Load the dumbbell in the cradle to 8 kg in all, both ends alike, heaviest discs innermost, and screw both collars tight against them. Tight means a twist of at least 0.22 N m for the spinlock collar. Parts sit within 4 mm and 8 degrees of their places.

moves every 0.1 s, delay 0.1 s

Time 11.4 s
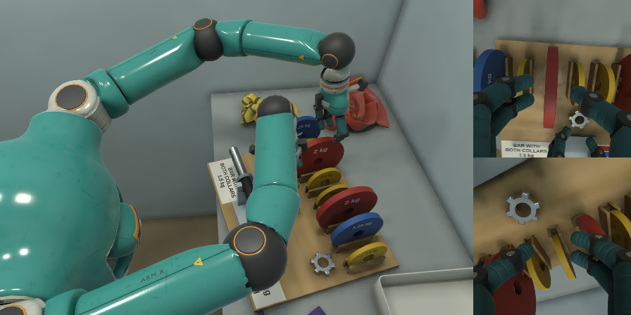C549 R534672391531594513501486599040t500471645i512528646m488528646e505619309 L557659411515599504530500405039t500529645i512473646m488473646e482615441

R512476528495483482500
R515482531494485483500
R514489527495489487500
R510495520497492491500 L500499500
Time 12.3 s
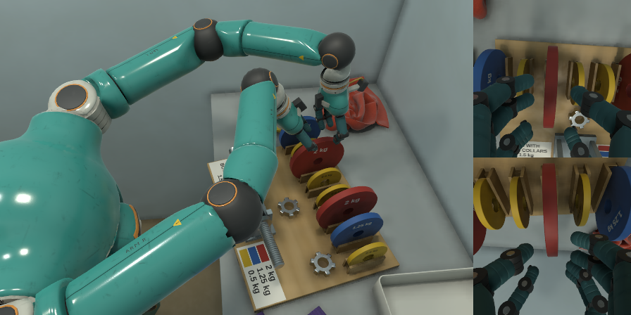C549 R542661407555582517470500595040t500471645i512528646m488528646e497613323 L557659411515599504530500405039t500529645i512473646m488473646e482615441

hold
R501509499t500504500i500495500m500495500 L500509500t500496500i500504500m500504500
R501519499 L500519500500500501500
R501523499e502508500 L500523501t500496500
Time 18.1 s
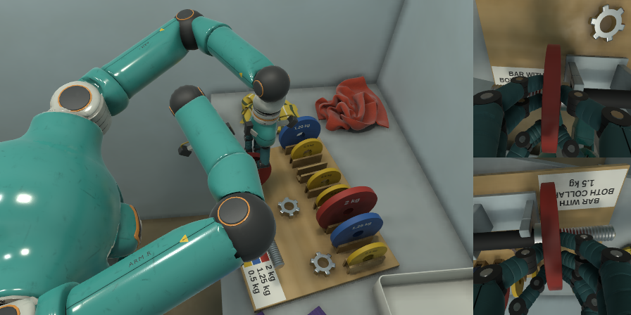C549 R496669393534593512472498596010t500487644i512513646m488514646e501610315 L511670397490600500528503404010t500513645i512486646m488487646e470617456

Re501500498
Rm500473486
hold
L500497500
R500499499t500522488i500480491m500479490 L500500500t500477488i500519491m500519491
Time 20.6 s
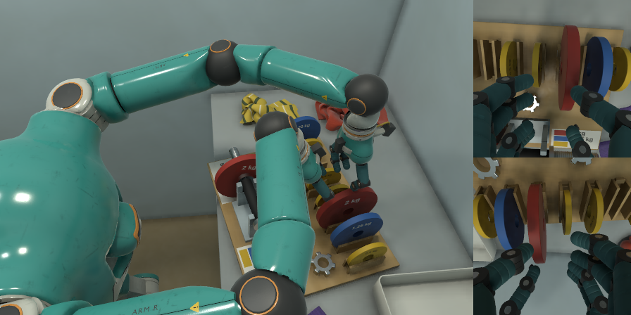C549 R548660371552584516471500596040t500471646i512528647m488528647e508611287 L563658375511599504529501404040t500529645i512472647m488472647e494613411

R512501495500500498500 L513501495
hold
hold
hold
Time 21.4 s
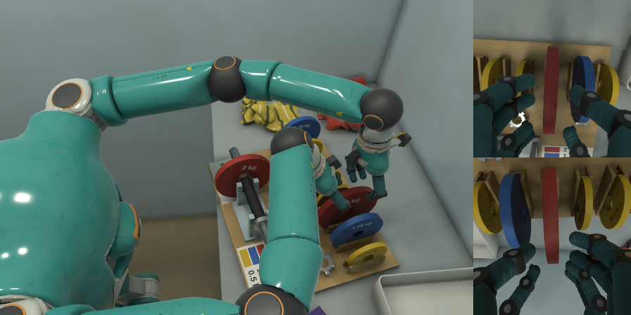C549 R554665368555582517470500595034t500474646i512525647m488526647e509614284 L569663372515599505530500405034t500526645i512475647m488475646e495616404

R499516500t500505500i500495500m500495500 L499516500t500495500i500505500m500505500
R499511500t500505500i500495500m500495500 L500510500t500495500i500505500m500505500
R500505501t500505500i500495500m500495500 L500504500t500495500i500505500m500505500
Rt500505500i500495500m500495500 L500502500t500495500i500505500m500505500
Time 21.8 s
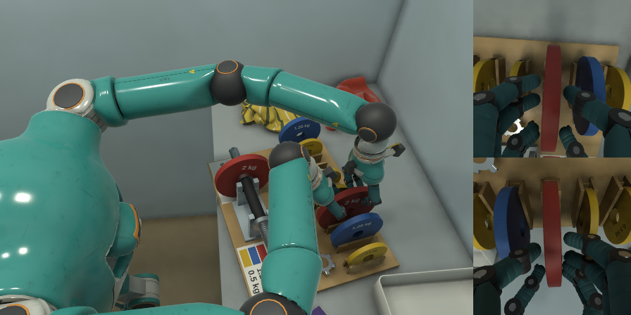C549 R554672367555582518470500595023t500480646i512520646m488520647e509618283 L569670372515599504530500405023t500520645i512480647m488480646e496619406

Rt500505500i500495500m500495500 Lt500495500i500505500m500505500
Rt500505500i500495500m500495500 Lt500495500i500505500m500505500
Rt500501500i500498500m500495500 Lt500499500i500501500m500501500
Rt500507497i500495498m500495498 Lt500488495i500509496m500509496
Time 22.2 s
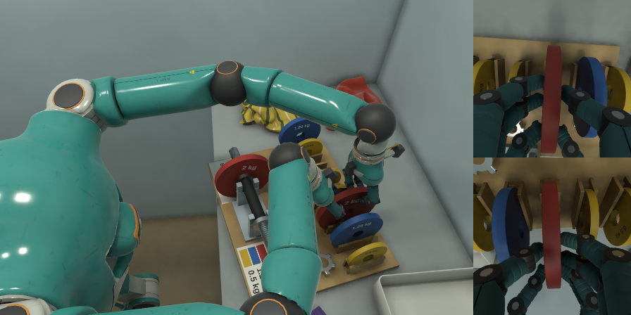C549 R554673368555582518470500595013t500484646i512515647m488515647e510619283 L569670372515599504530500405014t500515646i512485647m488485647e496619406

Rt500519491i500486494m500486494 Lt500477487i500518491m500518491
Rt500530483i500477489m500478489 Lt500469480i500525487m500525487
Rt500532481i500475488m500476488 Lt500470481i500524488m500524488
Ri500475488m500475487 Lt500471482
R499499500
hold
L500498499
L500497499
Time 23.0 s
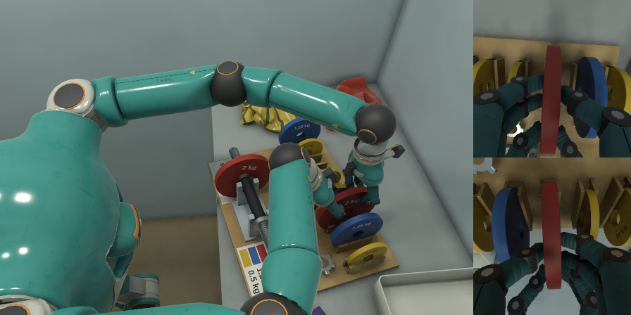C549 R555673368555582518470500595010t500487645i512514646m488513646e510619283 L569671372515599504530500405010t500513644i512486646m488486646e496620406

hold
hold
R498492499 L498491499
R496484499 L496483499
R494472499e497481496 L494471498
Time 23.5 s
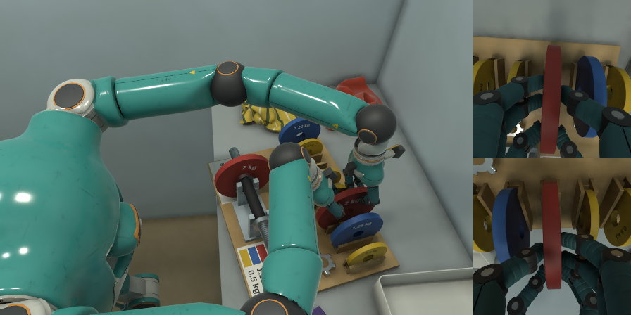C549 R554673367554582518470500595010t500487645i512514646m488513646e509619283 L569670372514599505530500405010t500513644i512486646m488486646e496619406

R490463496 L491463496
R485460492500500501500 L486458492500500501500
R481460487499500502500 L481458488
R477463479499500503500 L477462480499499502500
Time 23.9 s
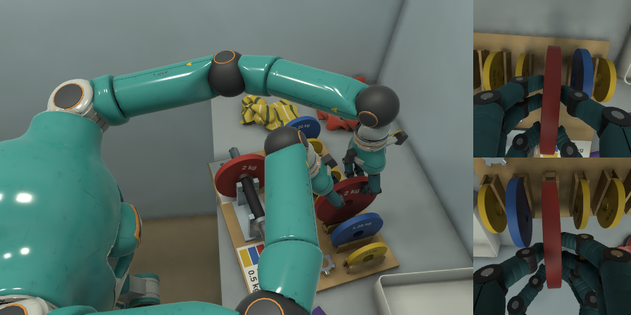C549 R551659366554582518470499595010t500487645i512514646m488513646e508610281 L565657370514599504530500405010t500513644i512486646m488486646e494612406

R474466472499499503500 L474466473499499504500
R473472465498499504500 L474472466499499505500
R473479460498500505500e489486466 L474480461499499505500
R474491458498500506500e488492461 L474492459498500505500
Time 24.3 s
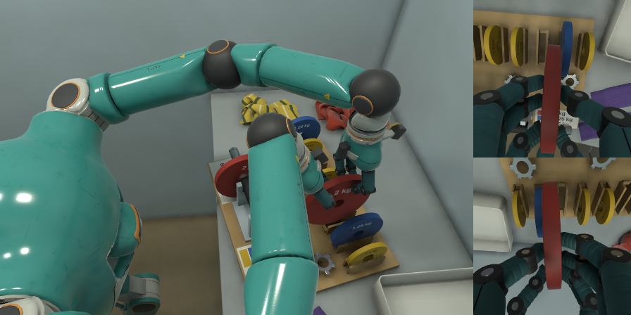C549 R540645354550585517468500595010t500487645i512514646m488513646e505602269 L555644359509600503531500405010t500513644i512486646m488486646e493605401

R474501458498500506500e487497460 L475503458498500506500
R475512461498500506500e489505464 L476515461498500506500
R476521465498501506500e490508469 L476524466498500506500
R477529474498501505500e493510477 L477531474498500505500
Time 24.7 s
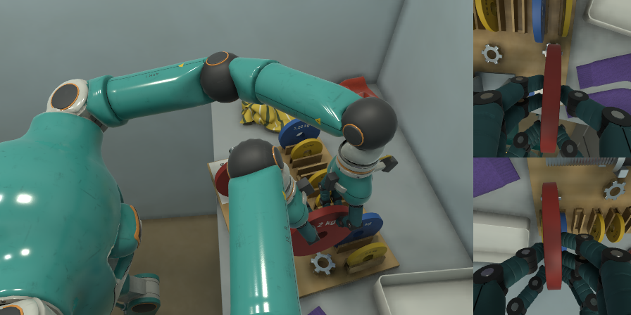C549 R530646336543589515468500595010t500487645i512514646m488513646e500602252 L544646340501600500531500405010t500513644i512486646m488486646e493606392

R478534482498501505500e497514483 L478536482499500505500
R481531489499500505500e499513491 L481534490499500505500
R483526494499500504500e500508494 L483528495498500504500
R487519498 L487521498
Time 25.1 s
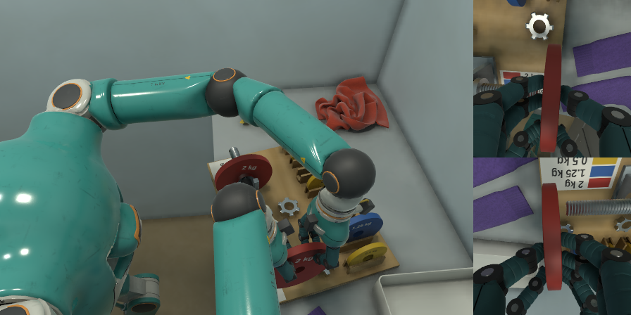C549 R521661327536592512469500595010t500487645i512514646m488513646e498607244 L535661331494600499531500405010t500513644i512486646m488486646e495615392

R490513500499501501500 L491513500499500502500
R494506500 L494507501
R498500500500500501500
hold
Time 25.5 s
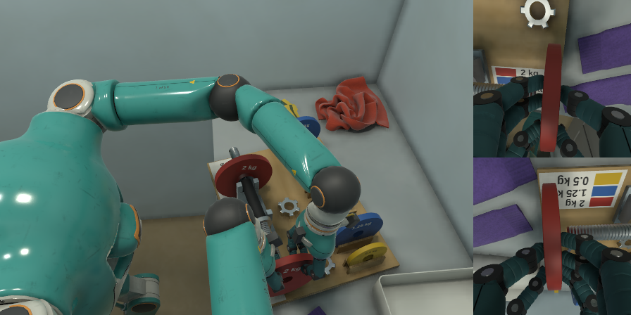C549 R517668326534593511469500595010t500487645i512514646m488514646e499610245 L531669330492600497531500405010t500513644i512486646m488486646e496620395

R499496499
R499496500
R497497504501501500500 L498497504501501500500
R496498508502501501500 L496497509502501500500
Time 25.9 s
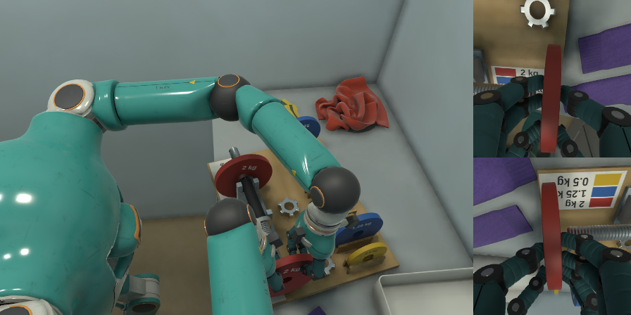C549 R517668326534593511469500595010t500487645i512514646m488514646e499610244 L531669330492600497531500405010t500513644i512486646m488486646e496620395

R495498511 L495497512
R495497512 L495497513501500501500
R495497512 L495497513
R495497513 L495496513
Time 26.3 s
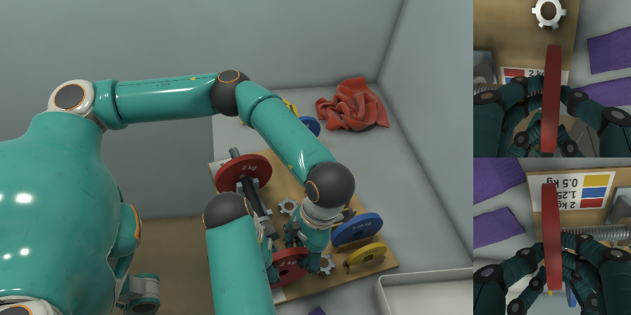C549 R515669331533594513470498595010t500487645i512514646m488514646e501610248 L530670335491600499530502405010t500513644i512486646m488486646e496619399

R494497516 L494496516
R493497520 L493496520
R492497525 L492496526
R490497528 L490496529
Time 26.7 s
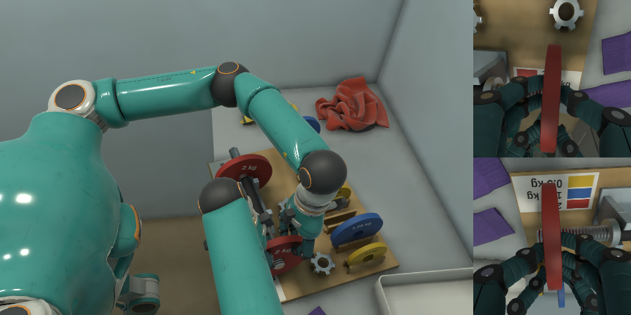C549 R513669338533594513470498595010t500487645i512514646m488514646e504610256 L528670342491600500530502405010t500513644i512486646m488486646e496620407

R490497528e506494531 L490496529
R491497525 L491496525
R493497518 L493496519
R495497512 L495497513
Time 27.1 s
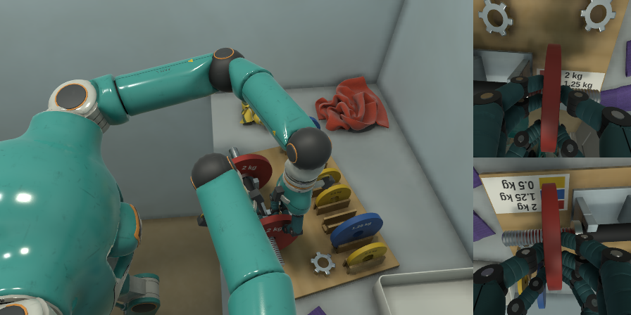C549 R509669350533594513470498595010t500487645i512514646m488514646e507609269 L524669354491600499530502405010t500513644i512486646m488486646e493620419

R497496508 L497496508
R498497505 L498496506
R498497502
hold
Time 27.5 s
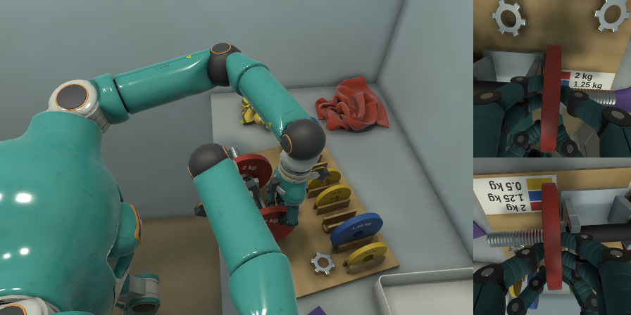C549 R508669354533594513470498595010t500487645i512514646m488514646e508609274 L523670359491600500530502405010t500513644i512486646m488486646e492620424

hold
R499500500500500499500t500516492i500486494m500487494 L499501500t500485493i500513495m500513495
R500501500t500500499i500499500m500499500 Lt500501500i500501500m500501500
Rt500499500i500501500m500501500 Lt500501500i500499500m500499500
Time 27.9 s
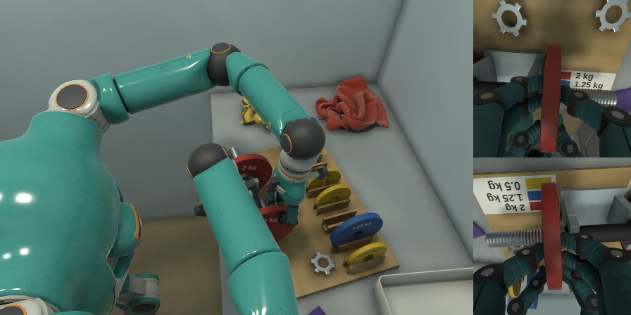C549 R508669354534593513470498595010t500487645i512514646m488514646e508609275 L523670359491600500530502405010t500513644i512486646m488486646e492620424

R499497500t500498500i500503500m500503500 L499498500t500502500i500497500m500497500
R500487500t500497500i500504500m500504500 L499489500t500502500i500496500m500496500
R501478500t500492500i500508500m500508500 L500478501t500508500i500492500m500492500
R504473499t500487500i500511500m500511500 L502472507500500499500t500513500i500489500m500489500
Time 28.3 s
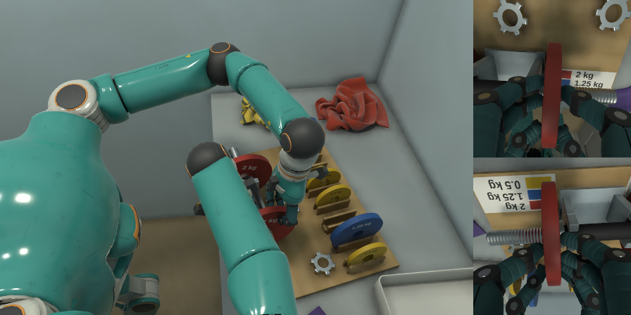C549 R508667355534593513470498595016t500483645i512517647m488517647e507608275 L522668359491600500530502405016t500517645i512483646m488483646e492619424

R509475499t500490500 L505475515500500498500t500511500
R521484501500500501500i500506500m500506500 L510484529501500497500t500506500
R532493501499500502500 L513493544501500495500e486493530
R537500501e501504499 L515499550501500494500
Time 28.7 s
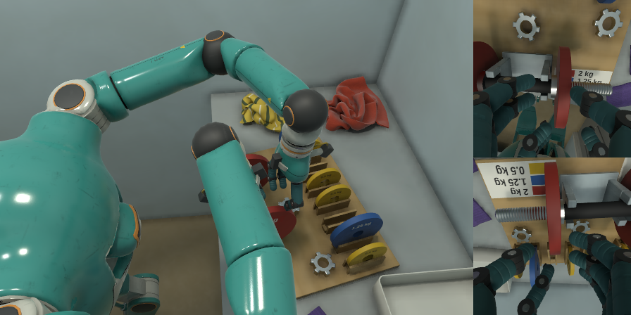C549 R512656354533593513470498595038t500472645i512527647m488527647e506604273 L524658366494600500530502405038t500529645i512473646m488473646e489614428

R538503501499500501500e501503502 L514502552502500494500i500499500
R539504502499500501500 L514504551502501494500
R540506502499500501500 L514505551502501493500
R540507502499500501500 L514506552502500493500
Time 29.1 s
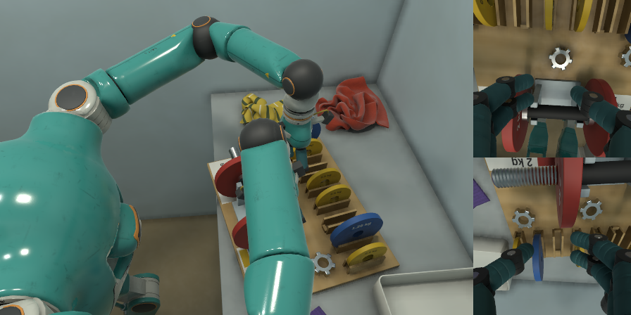C549 R529657355530595511470498595039t500471645i512528647m488528647e507607274 L531659389503600502530501405040t500529645i512472646m488472646e481614443

R540508502499500501500 L513506551502500493500
R541508502499500501500 L513507551502500493500
R541508502499500501500 L513507551502500493500
R540509503499500501500 L513507551502500493500
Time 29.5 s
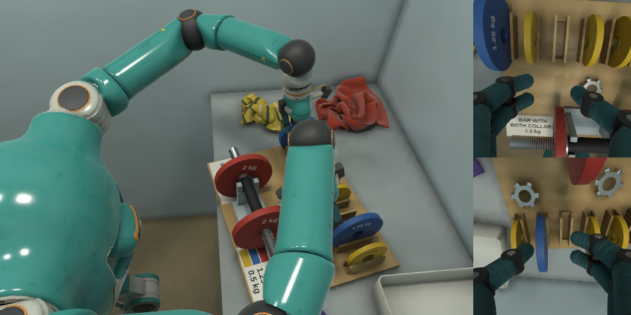C549 R547661356528596510470499595039t500471645i512528647m488528647e508611279 L537661412514599505530501404040t500529645i512472646m488472646e471616455

R539508503499500501500 L513507548501500493500e480501517
R532506502499500501500 L510506540501499494500e483499513
R523505501 L507504528501500496500
R512503500 L503502514501500498500
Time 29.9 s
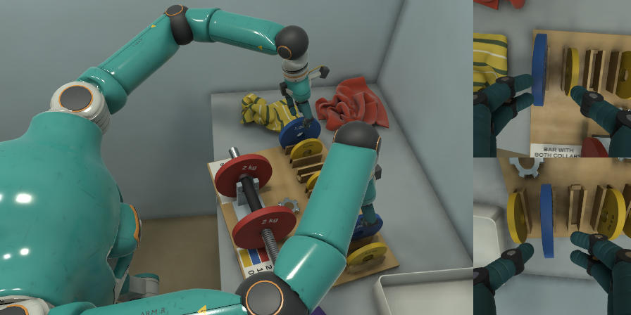C549 R564664357525597508470500595039t500471645i512528647m488528647e509615290 L542664433523597507530500405040t500529645i512472646m488472646e463617462

L501500504
hold
hold
hold
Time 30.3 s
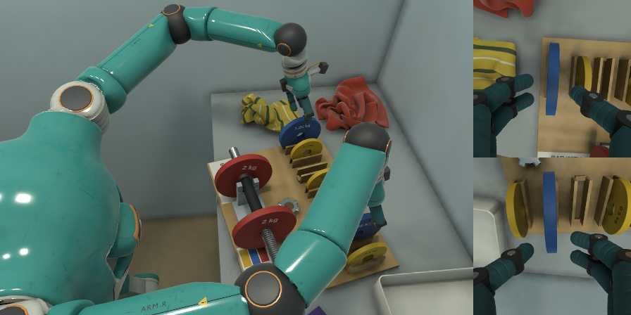C549 R567665357525596508470500595039t500471645i512528647m488528647e509616292 L543665436525597508530500405040t500529645i512472646m488472646e461617463

hold
R500499501 L500501499
hold
hold
hold
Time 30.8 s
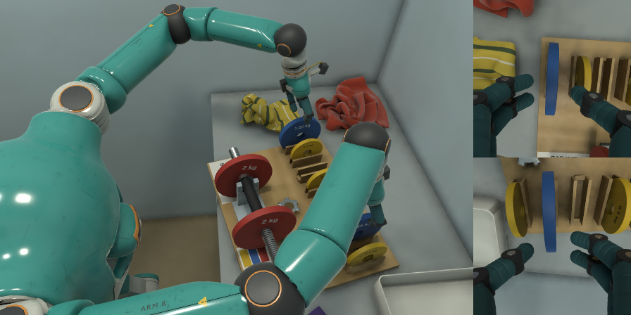C549 R567665358526596508470500595039t500471645i512528647m488528647e509616292 L543665436525597508530500405040t500529645i512472646m488472646e462617463

R501509499500500501500t500505500i500494500m500495500 L501509500t500496500i500504500m500505500
R501518498 L502519500
R500523498t500505500m500495500 L502524500t500496500i500504500
R500521499t500505500i500494500m500495500 L501521499t500496500i500504500m500505500
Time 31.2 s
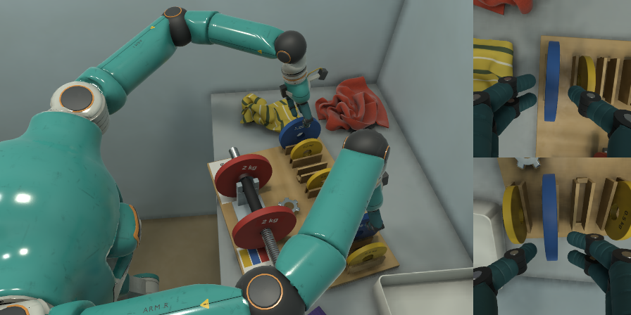C549 R567670357525597508470500595031t500475645i512523647m488524647e509619292 L543671436524597508530500405033t500526645i512475646m488476646e462619463

R500517499t500505500i500494500m500495500e501505498 L499517500t500496500i500504500m500505500
R500511500t500505500i500494500m500495500 L500511500t500496500i500504500
R500505500t500505500i500494500m500495500 L500505501t500496500i500504500m500505500
R500502500t500505500i500494500m500495500 L500501500t500496500i500504500m500505500
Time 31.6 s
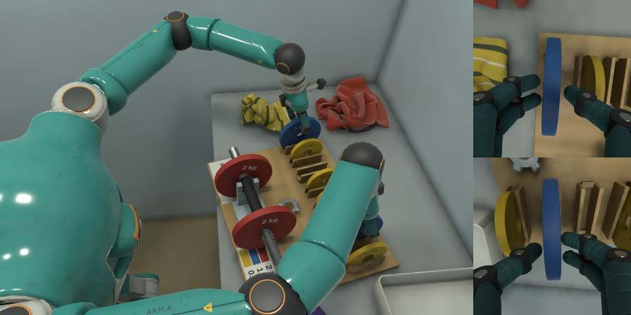C549 R567677357525597508470500595020t500481645i512517647m488519647e509621291 L544677436525597508530500405024t500521645i512479646m488481646e462622464

Rt500505500i500494500m500495500 Lt500496500i500504500m500505500
Rt500505500i500499500m500495500 Lt500496500i500504500m500505500
Rt500500499m500495500 Lt500496500i500504500m500501500
Rt500506497i500493497m500496498 Lt500496501i500504501m500499500
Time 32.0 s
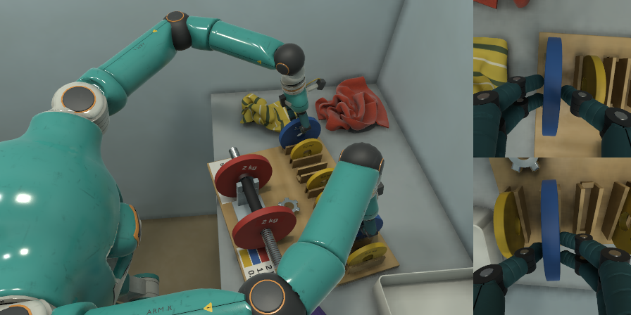C549 R567677357525597508470500595012t500485646i512514648m488514647e509622291 L543677436525597508530500405015t500516645i512484646m488485647e462622464

Rt500518492i500483493m500486494 Lt500496500i500504500
Rt500529484i500475488m500478489 Lt500499500i500501500m500502500
Rt500532481i500473486m500476487 Lt500489494i500510495m500512496
Rm500475487 Lt500477487i500519491m500521491
Rt500530482 Lt500470481i500525487m500526487
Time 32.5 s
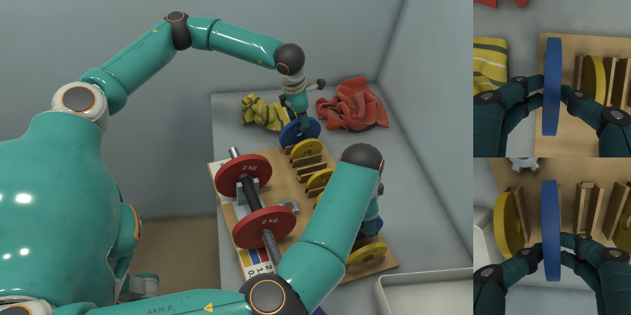C549 R567677357525597508470500595008t500487645i512513647m488512646e509622291 L543677436525597508530500405010t500513645i512486646m488486647e462622464

hold
hold
R499499499
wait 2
R498493499 L499493499
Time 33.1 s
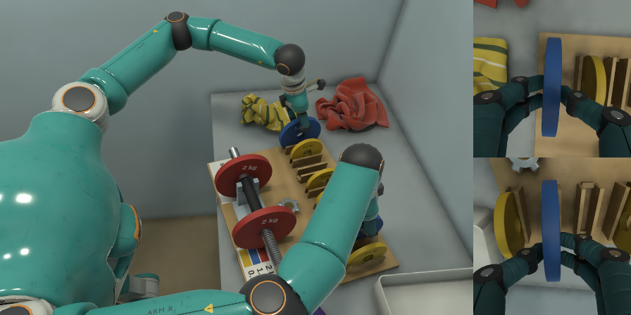C549 R567677357525597508470500595008t500487645i512513647m488512646e510622290 L544677436524597508530501405008t500512644i512487646m488487646e462622464

R497486498 L497486499
R495476498500500500500 L495476498
R493467498 L493468497
R490467495 L489466496
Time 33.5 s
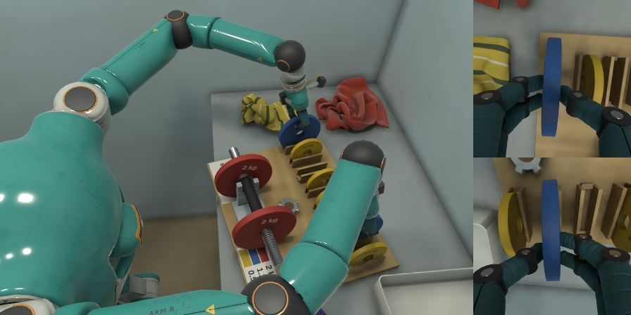C549 R566674356524597508470500595008t500487645i512513647m488512646e509620289 L543674436524597508530501405009t500512644i512487646m488487646e461621464

R486470491 L486472496
R481476484 L479482494
R474483478e498489467 L471490492
R467491471e496492458 L461496490
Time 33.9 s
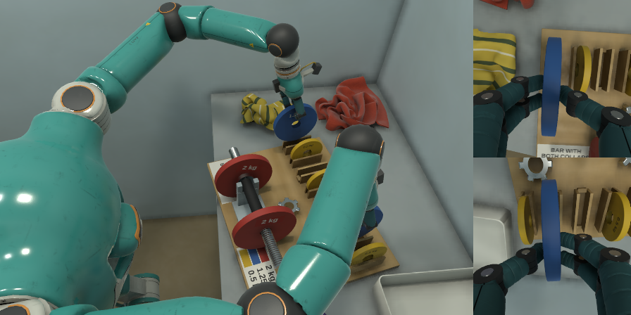C549 R561662353524597508470500595008t500487645i512513647m488512646e509614283 L537664434525597508530500405008t500512644i512487646m488487646e458616466

R462496467e493493454 L455500488
R459502467e491498454 L452504487
R458506469e490500459 L452506488
R458510474e490500467 L454507488
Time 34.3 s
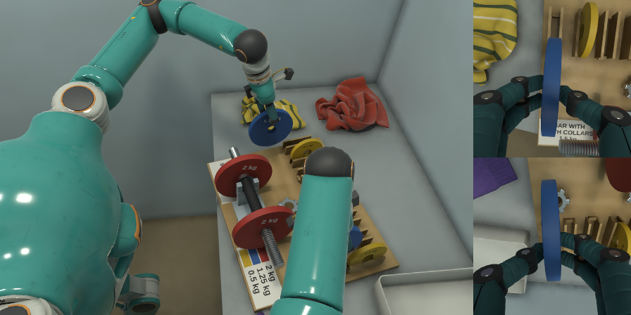C549 R545662339525597508470500595008t500487645i512513647m488512646e506612263 L519665429525596508530500405008t500512644i512487646m488487646e446614471

R460511480e490499472 L457506489
R466510486e493502482 L463506491
R472509491e495502487 L470504493
R479507495e497501493 L479502495
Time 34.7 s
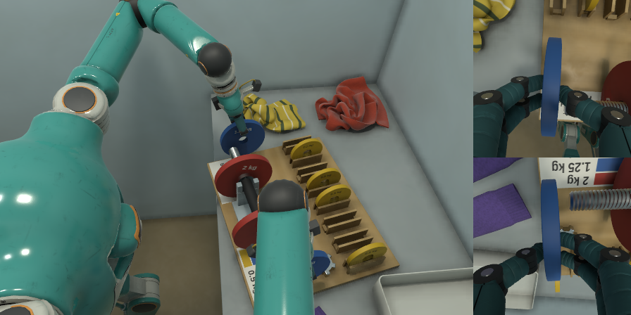C549 R529668329525597508470500595008t500487645i512513647m488512646e502613250 L500670424525596508530500405008t500512644i512487646m488487646e435611474

R484504497e498500495 L485501496
R491500498e499499499 L492499498
Re500500500 L497497499499500500500
hold
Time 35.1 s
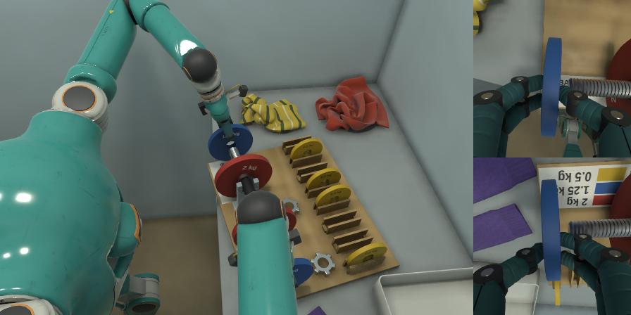C549 R522671328524597508470500595008t500487645i512513647m488512646e502613248 L494672423525596508530500405008t500512644i512487646m488487646e431610475

hold
R499495500
hold
L498497499
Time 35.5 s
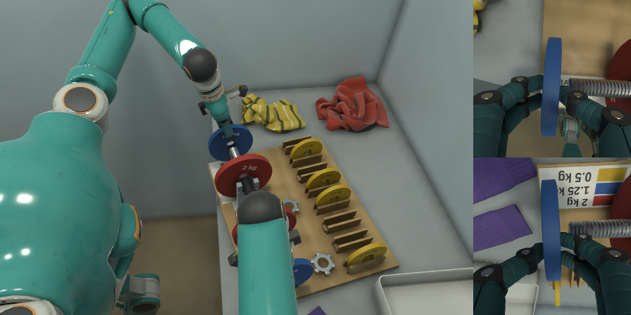C549 R522671328524597508470500595008t500487645i512513647m488512646e502614248 L494672423525597507530500405008t500512644i512487646m488487646e431611475

R498497500
L498496500
L498496500
hold
hold
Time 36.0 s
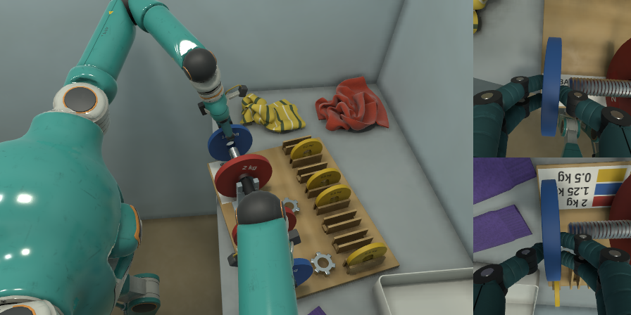C549 R522672328524597508470500595008t500487645i512513647m488512646e502614248 L494672423525597507530500405008t500512644i512487646m488487646e431611475

R497495504501501500500 L501496493503499500500t500472483i500525487
R496494509 L503497488504499501500
R496494510501500500500e503497509 L504497486503499501500
R496495509e502495507 L503496487
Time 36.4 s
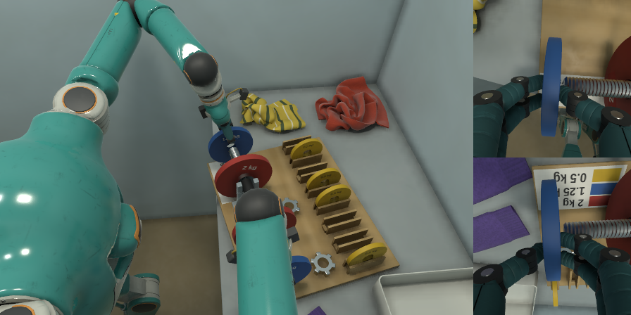C549 R521671330524597508471499596008t500487645i512513647m488512646e502614250 L494672420524597511531503405008t500512644i512487646m488487646e436612474

R495496510e503497509 L502495487
R495496510e504500511 L501496488
R495495513e504498511 L502496488
R494495515e504496513 L502496488
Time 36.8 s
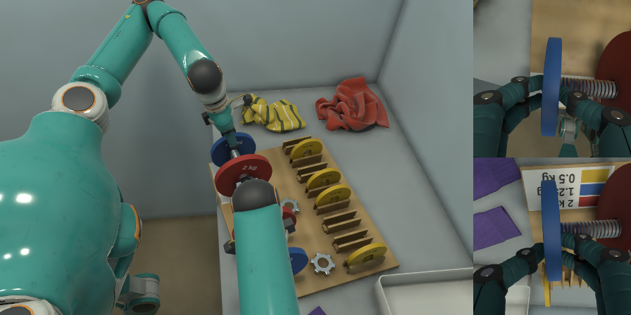C549 R520671334524597509470499596008t500487645i512513647m488513646e504614254 L496672415523597512532504405008t500512644i512487646m488487646e444614472

R494495513e503496512 L501496491
R495495510e503499510 L500496494
R496495507e502499506
R497495505e501498504
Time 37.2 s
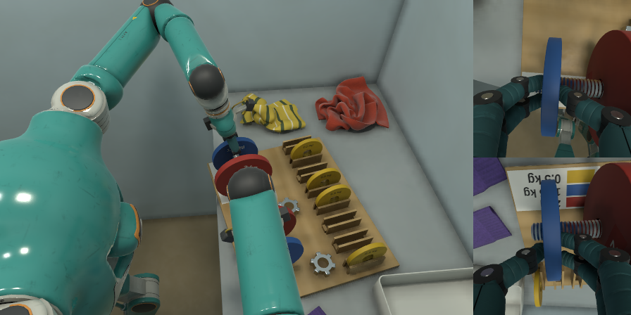C549 R518671340524597508471499596008t500487645i512513647m488513646e506613260 L497672411523597512532504405008t500512644i512487646m488487646e449614470

Re500497502
Le499497500
hold
hold
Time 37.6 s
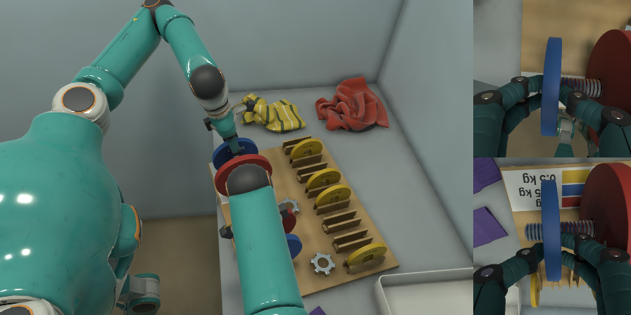C549 R518671341524597508471499596008t500487645i512513647m488513646e506613261 L497672411523597512532504405008t500512644i512487646m488487646e449614470

hold
R498496500t500527484i500476488m500478489 L499497499t500475486i500523489m500523489
R499501500t500513494i500489496m500490496 L499501499t500488495i500511496m500511496
Rt500499500i500501500m500501500 Lt500501500i500499500m500499500
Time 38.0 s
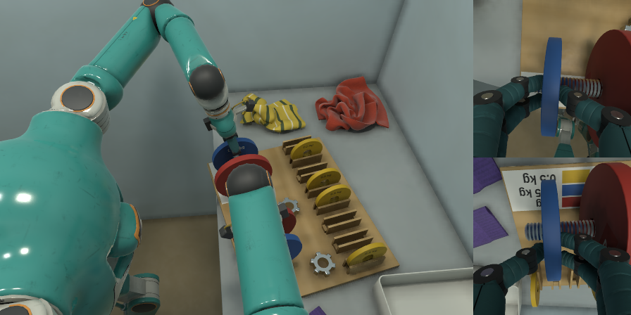C549 R518671341524597509471499596008t500487645i512513647m488513646e506613261 L498672411523597512532504405009t500512644i512487646m488487646e449614470

R499497499t500498500i500502500m500502500 L498498500t500502500i500498500m500498500
R499489498t500498500i500503500m500503500 L499489502t500503500i500497500m500497500
R500480496t500497500i500503500m500503500 L499479503t500503500i500497500m500497500
R502474495t500491500i500510499m500510499 L501472502500499500500t500509500i500491500m500491500
